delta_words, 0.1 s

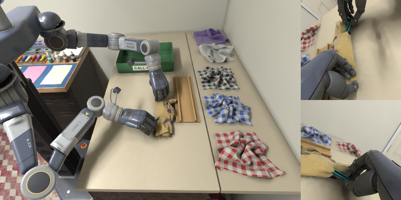R -35 614 479, 57 82 2, 77 -53 -35, 4, tips 17 37 124, 23 57 126, 3 56 126, -12 51 121, -28 51 109. L -13 624 665, -2 100 8, -30 -8 95, 13, tips 15 -33 124, 21 -61 126, 4 -61 126, -12 -62 122, -27 -64 109. Base. Camera 641, -5 70 72, 100 7 0

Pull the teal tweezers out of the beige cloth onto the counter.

R right 1 near 1 tipaway 0 close 4t501529487i497484493m501491495r500497499l500500500 L down 5 away 2 tipaway 1 open 1t500500500i500498501m500501500l500500500 B500500500
